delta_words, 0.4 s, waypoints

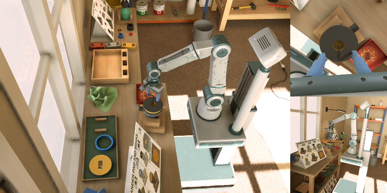R 79 1282 1080, 3 100 1, -77 2 64, 59. Base. Camera 1530, 2 77 64, 100 -2 0

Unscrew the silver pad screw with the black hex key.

R right 1 tipaway 1 cw 49 tipleft 1 close 38
